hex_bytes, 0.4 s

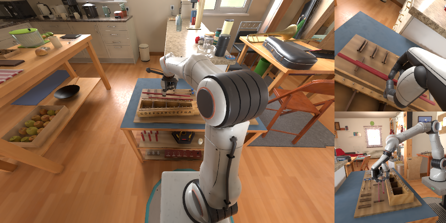R -19 529 643, -11 98 -16, 14 18 97, 0, tips 25 54 154, 26 78 156, 9 63 93, -14 60 83, -31 59 75. Base. Head 0 48. Camera 1349, 0 74 67, 100 0 0

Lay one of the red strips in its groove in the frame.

7A067B7EB75481B84DFFF800800800800800800800800800800800800800800800800800800800800
